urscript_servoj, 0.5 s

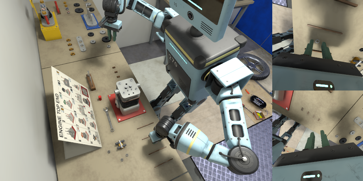R joints 118 66 -77 116 -76 107 8, 397 -328 282, 0 1 -100, 71 -71 -1, 21. L joints 91 67 -94 127 -108 78 -28, 354 296 27, 0 0 -100, 100 1 0, 28. Torso joints 468. Base. Camera 653 502 920, -30 -51 -81, -91 40 8
servoj([2.0679, 1.1508, -1.3519, 2.0311, -1.3238, 1.8718, 0.1423]) # right
rq_move(206) # right
servoj([1.5836, 1.1747, -1.6400, 2.2205, -1.8863, 1.3609, -0.4810]) # left
rq_move(190) # left
set_torso([0.468])
set_base([0.000, 0.000, 0.0000])

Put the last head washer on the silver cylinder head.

servoj([1.5749, 1.1738, -1.6442, 2.2167, -1.8937, 1.3534, -0.4809]) # left
set_base([0.000, 0.000, -0.0001])
